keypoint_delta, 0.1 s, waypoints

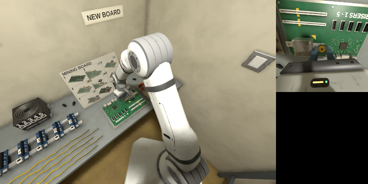R -112 643 460, 0 100 1, -66 0 -75, 26. Base. Head 11 51. Camera 694, 0 78 63, 100 0 0

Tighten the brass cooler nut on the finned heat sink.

R501500499497499497502499504 B500500500 E498495
